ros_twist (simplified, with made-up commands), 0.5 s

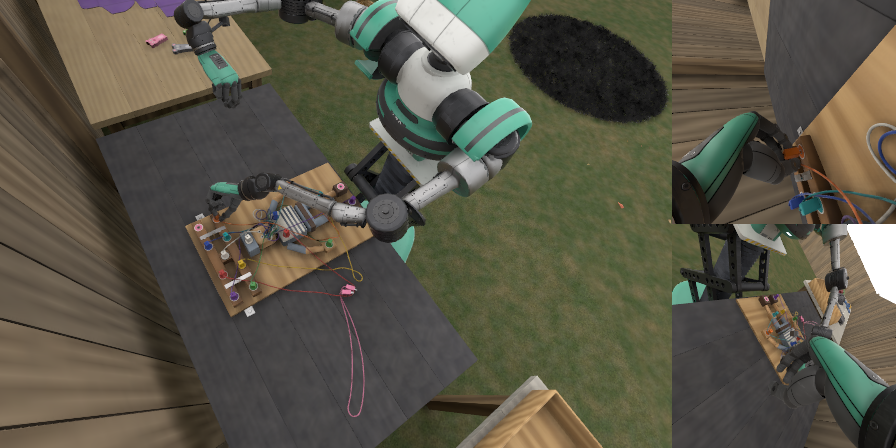R 453 -345 224, 19 8 -98, -39 92 0, 11, tips 22 31 124, 21 63 126, 5 50 120, -9 33 67, -20 34 60. L 622 -126 52, 69 17 -70, -24 97 0, 9, tips 23 -29 125, 21 -61 126, 5 -44 116, -9 -33 67, -20 -34 60. Base. Camera 671 409 928, -34 -33 -88, -83 55 12

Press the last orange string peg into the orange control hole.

right_twist: {linear: {x: 0.000, y: 0.000, z: 0.000}, angular: {x: 0.00, y: 0.00, z: 0.00}}
right_gripper: {position: 0.011}
right_thumb: {thumb_x: 0.000, thumb_y: 0.000, thumb_z: 0.000}
right_index: {index_x: 0.000, index_y: 0.000, index_z: 0.000}
right_middle: {middle_x: 0.000, middle_y: 0.000, middle_z: 0.000}
right_ring: {ring_x: 0.000, ring_y: 0.000, ring_z: 0.000}
right_little: {little_x: 0.000, little_y: 0.000, little_z: 0.000}
left_twist: {linear: {x: 0.001, y: 0.003, z: -0.015}, angular: {x: 0.00, y: 0.00, z: 0.00}}
left_gripper: {position: 0.009}
left_thumb: {thumb_x: 0.000, thumb_y: 0.000, thumb_z: 0.000}
left_index: {index_x: 0.000, index_y: 0.004, index_z: 0.000}
left_middle: {middle_x: 0.000, middle_y: 0.000, middle_z: 0.000}
left_ring: {ring_x: 0.000, ring_y: 0.000, ring_z: 0.000}
left_little: {little_x: 0.000, little_y: 0.000, little_z: 0.000}
cmd_vel: {linear: {x: 0.000, y: 0.000}, angular: {z: 0.000}}
